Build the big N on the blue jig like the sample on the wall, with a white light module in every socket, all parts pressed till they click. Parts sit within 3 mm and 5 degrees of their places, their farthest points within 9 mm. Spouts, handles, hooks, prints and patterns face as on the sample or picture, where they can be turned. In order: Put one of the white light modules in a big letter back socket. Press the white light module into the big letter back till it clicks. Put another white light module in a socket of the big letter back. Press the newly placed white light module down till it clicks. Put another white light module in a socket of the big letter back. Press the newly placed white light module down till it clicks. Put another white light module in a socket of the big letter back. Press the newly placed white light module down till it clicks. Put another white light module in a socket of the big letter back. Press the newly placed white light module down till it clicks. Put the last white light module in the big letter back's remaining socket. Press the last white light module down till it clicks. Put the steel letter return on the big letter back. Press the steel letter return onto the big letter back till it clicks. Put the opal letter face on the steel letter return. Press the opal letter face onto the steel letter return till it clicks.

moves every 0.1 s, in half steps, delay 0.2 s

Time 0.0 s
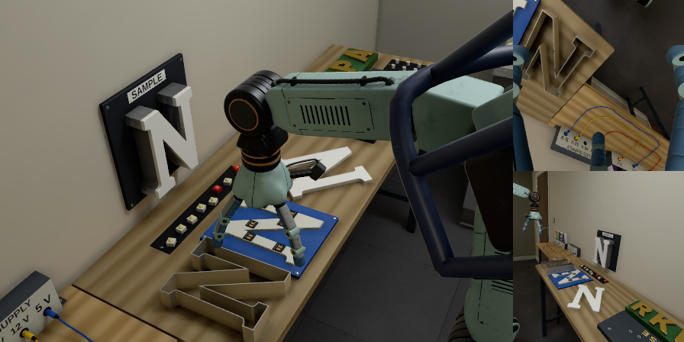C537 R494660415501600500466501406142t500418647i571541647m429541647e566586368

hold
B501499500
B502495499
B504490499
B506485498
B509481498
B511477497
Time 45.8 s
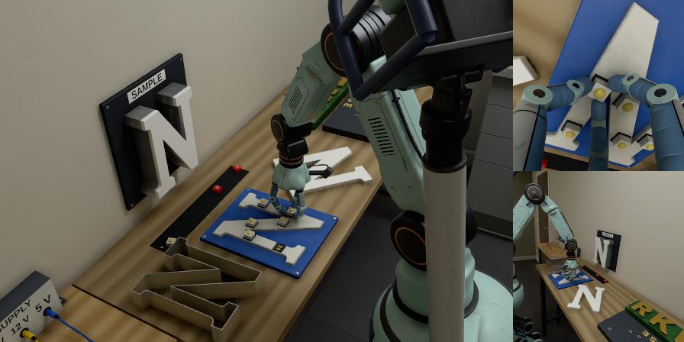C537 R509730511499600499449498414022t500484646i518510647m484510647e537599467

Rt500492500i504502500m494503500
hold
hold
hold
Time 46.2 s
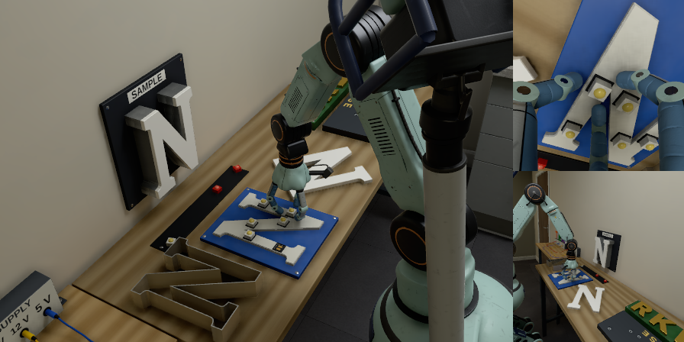C537 R509730511499600499449498414042t500471646i526515647m476514647e537599467

R500490500
R499478496
R491476483502500499500
R484480470
R482490470
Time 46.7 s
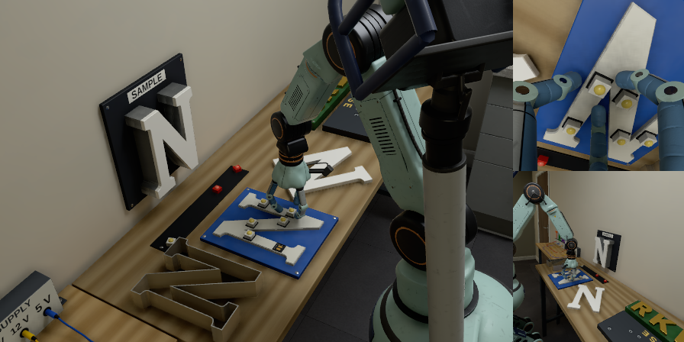C537 R509728511499600499449499414042t500471646i525514646m475514647e538598465

R488500478
R495512488
R499522496
R502530501
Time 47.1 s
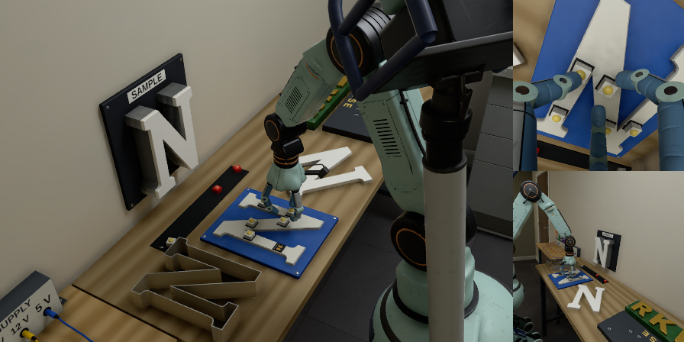C537 R506726505500600500449500414042t500471646i525514646m475514647e539596461

R502536501
R501538498t500498503
R499532496t500496505
R496506493t500494506
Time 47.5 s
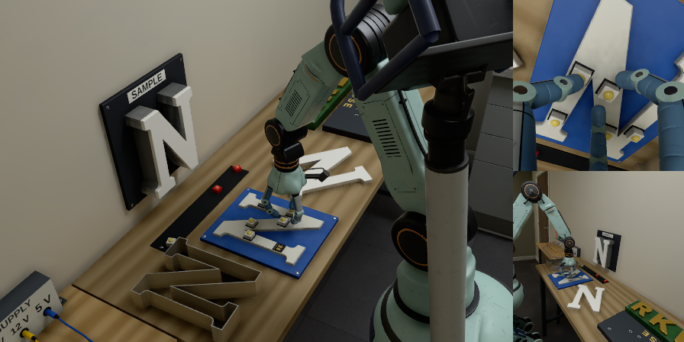C537 R507728505500600502449502414040t500474643i525514646m475514647e537597462

R495484490t500492507
R495484494t500493505
Rt500498501
Rt500502498
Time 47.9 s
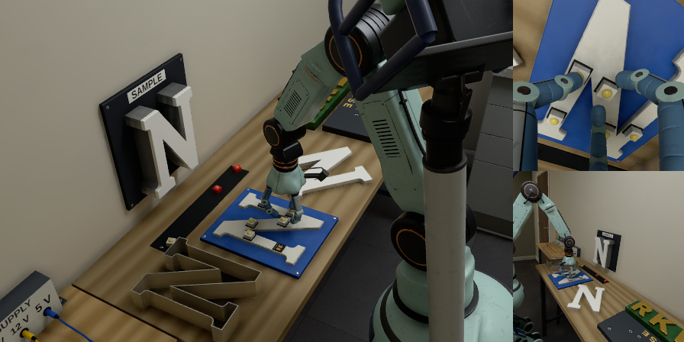C537 R506727504501600502449502414042t500470647i525514646m475514647e538596460

hold
R498498499t500502498
R486488498500502500500
R468480495500506500500
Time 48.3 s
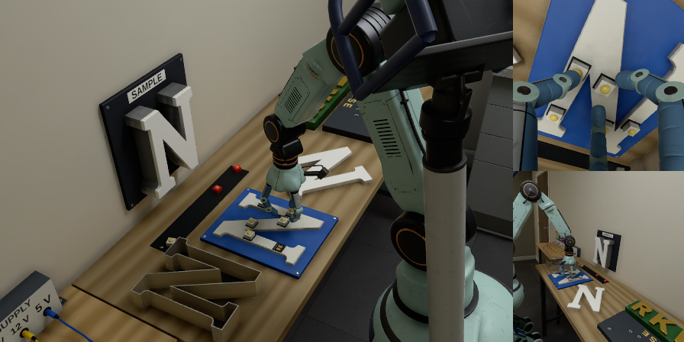C537 R506726504500600500449500414043t500470647i525514646m475514647e539596460

R439482488500516500500
R413490484500524500500
R399498482500528500500
R395500481499530502500
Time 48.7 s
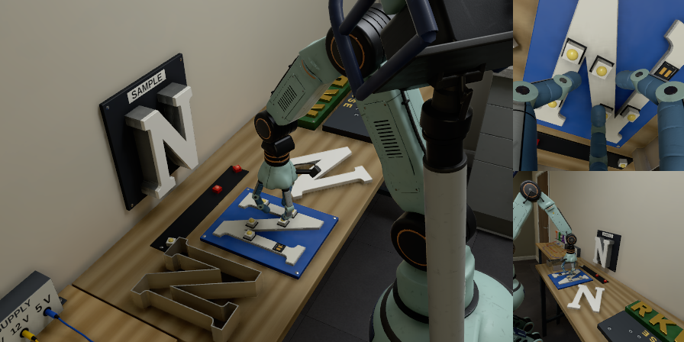C537 R499722503500600500444500417042t500471646i525514646m475514647e537596459

R397500481499530502500
R397500481499530502500
R397502481499530502500
R395502481499530502500
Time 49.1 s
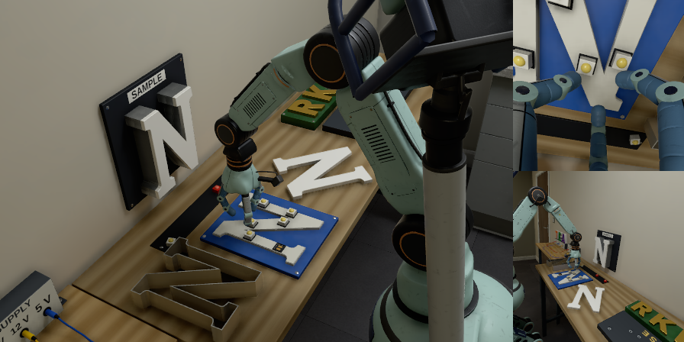C537 R477722499500600500427501431042t500471646i525514646m475514647e527601460

R395502481499530502500
R399504482499530502500
R403514483499528502500
R410524485499524502500
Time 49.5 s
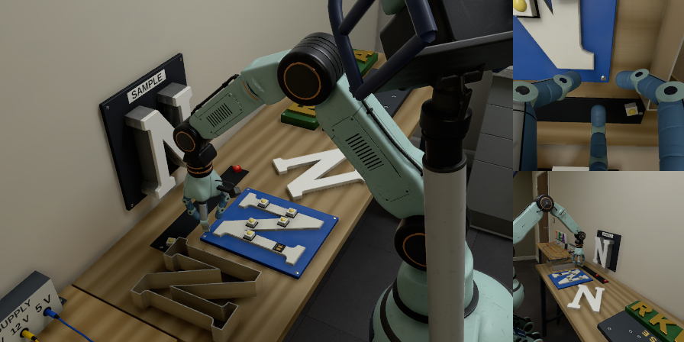C537 R454722496500600500414501450042t500471646i525514646m475514647e516609461

R433530488499518502500
R457532491499510502500i502505502
R478520496
hold
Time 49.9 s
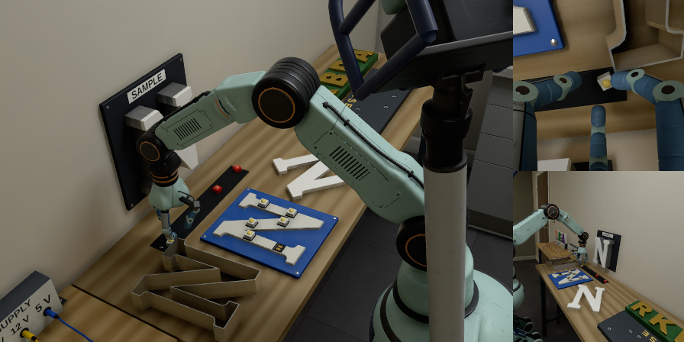C537 R436726493500600500406500466041t500471646i524512646m475514647e504621462

hold
R502498501500500500500
hold
hold
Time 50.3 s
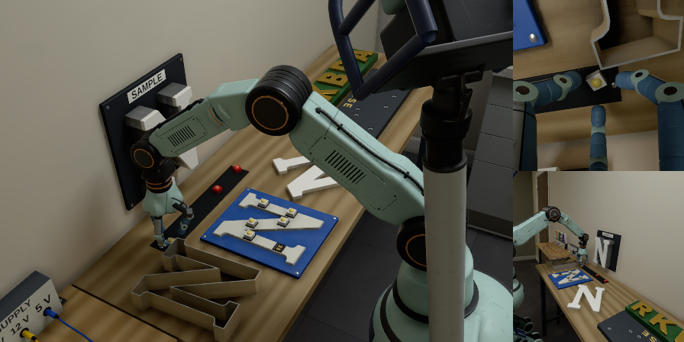C537 R433729492500600500405500467042t500471646i525515647m475514647e502623462

R499516504t500505500i496497500m504498500
R500530506
R499530504i496497500m504498500
R500520500t500505500i495498500m504497500
R501510498t500505500i495498500m504497500
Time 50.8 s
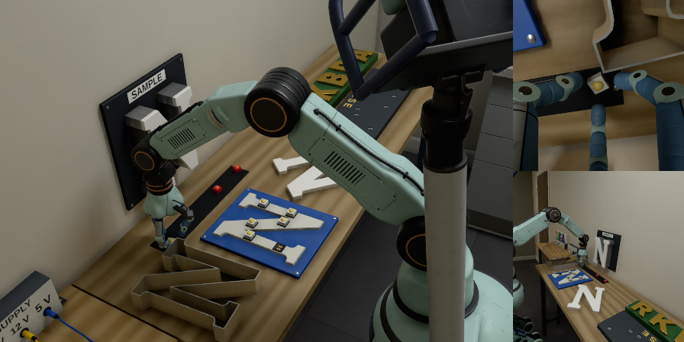C537 R433732493500600500405500467036t500474646i523513647m477513647e501625463

R500504500t500505500i495498500m504497500
Rt500505500i495497500m505498500
Rt500505500i496497500m505498500
Rt500499500i495497500m501500500
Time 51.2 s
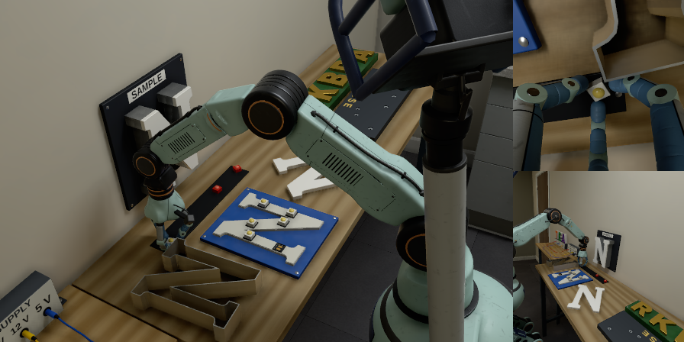C537 R433734493500600500405500467025t500480646i518511647m482510647e500626463

Rt500502499i497498498m504497498
Rt500508496i491495494m510493494
Rt500513494i486492491m515491491
Rt500510496i490494495m512493494
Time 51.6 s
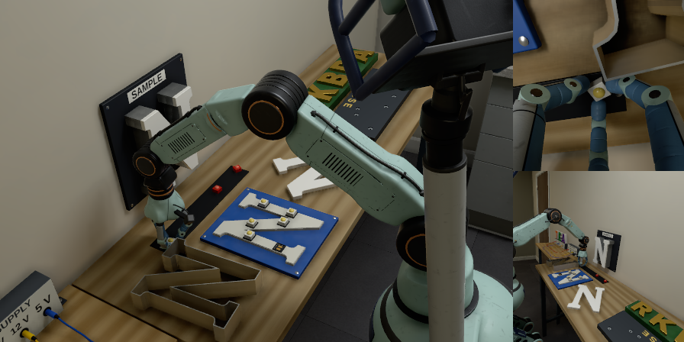C537 R433734493500600500405500467021t500481647i515509647m483510647e500626463

hold
R502496501
R507480498
R516460496500502500500
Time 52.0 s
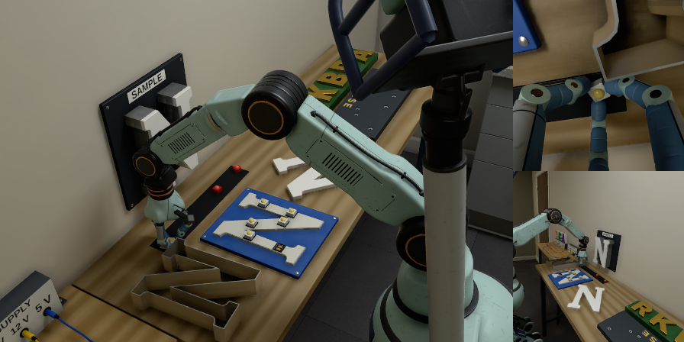C537 R433734493500600500405500467018t500482646i514508646m484509646e500626463

R531436495500504500500
R550424492501506498500
R577442488501510498500t500510496i490494495m511491494
R597470483501514498500t500511495i488493494m513490493
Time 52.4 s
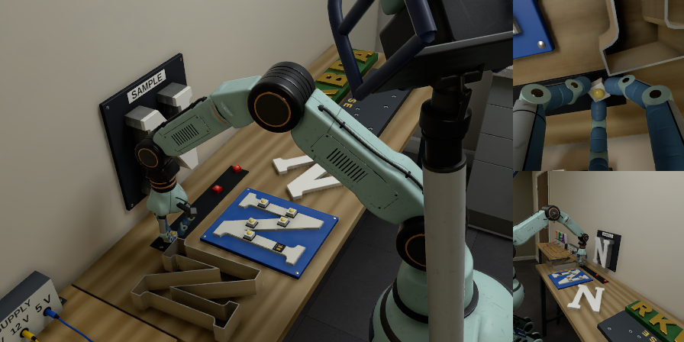C537 R436726492500600500405500469018t500482646i514508646m484509646e505620461

R606488482501516496500t500510496i490494495m511491494
R608496482501516496500t500511495i488493494m513491493
R608500482501516496500t500513494i487493493m515490492
R610498483501516496500i486492492m516490491
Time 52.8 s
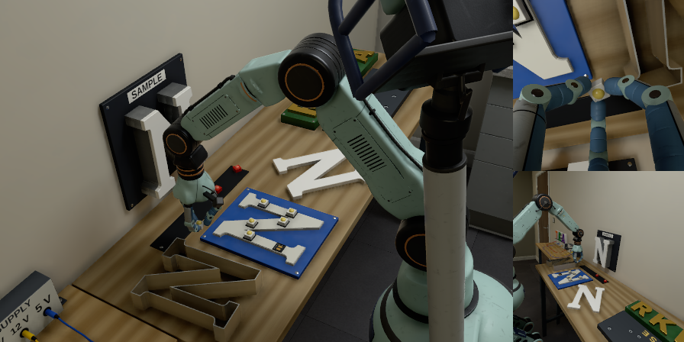C537 R456718489501600501402501478018t500482646i513508646m484509646e519606457

R608498482501516496500i487492492
R606502480501516498500m516489491
R606510482501516498500
R597520483501514496500
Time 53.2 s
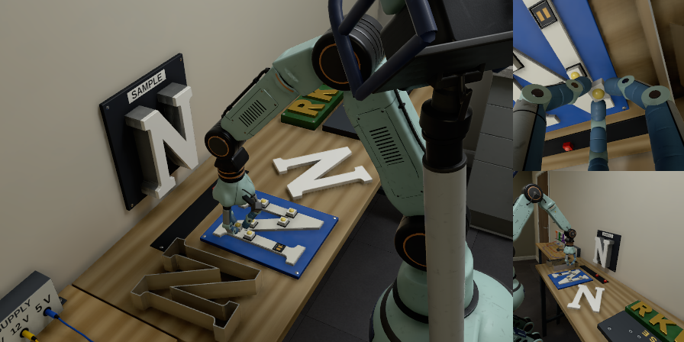C537 R476718485502600502401502488018t500483646i513508646m484509646e533596452

R568530489501510496500
R537534495501506498500t500511495i490494495m513491493
R515524498t500510495i491495496m511491494
R504508499i492495496m510492494
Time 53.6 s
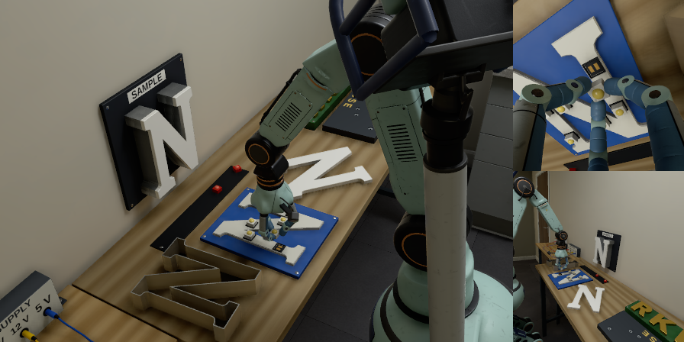C537 R499722481503600503400503500018t500483646i513508646m484509646e542592449

hold
hold
R496512501
R496522501499500502500
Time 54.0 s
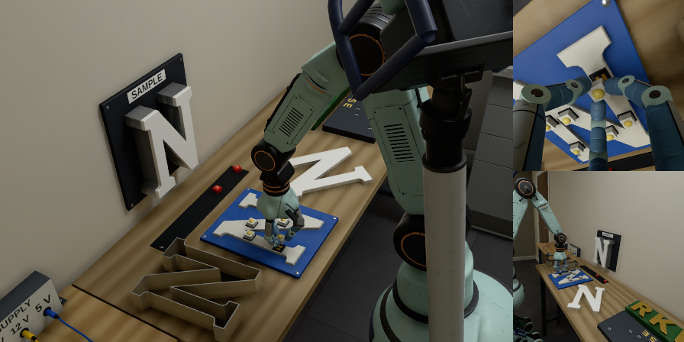C537 R501725481503600503400503501018t500483646i513508646m484509646e541593449

R496524501
R498518499
R500512500
R500508500
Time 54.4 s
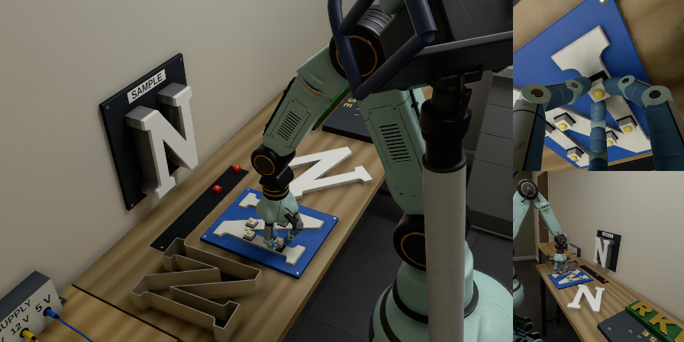C537 R500729481503600502400503501018t500483646i513508646m484509646e538594451

R500506500
hold
hold
Rt500508497i493495497m509493496
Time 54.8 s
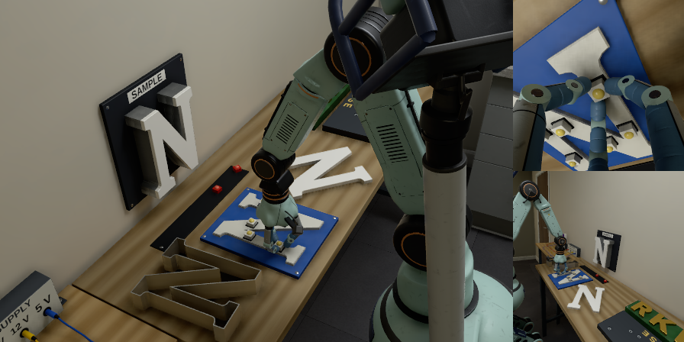C537 R500731481503600502400503501018t500483646i513508646m484509646e536595452

Rt500503499i498498499m503498499
Rt500499500i501501500m499501500
Rt500497500i503502500m497502500
Rt500495500i504503500m496502500
Rt500489500i512506500m491505500
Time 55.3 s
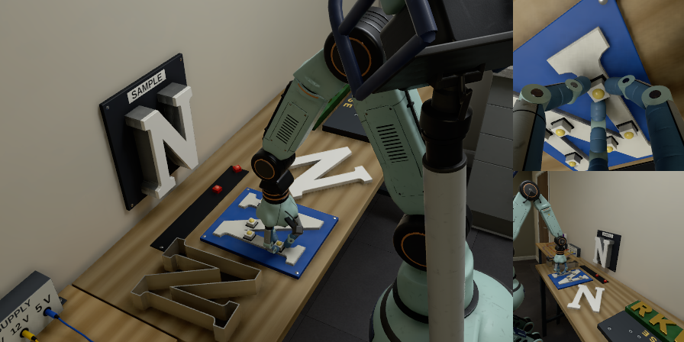C537 R500731481503600502400503501020t500482647i514508646m483510647e536595452

Rt500491500i510505500m493504500
Rt500495500i507503500
Rt500499500m499501500
hold
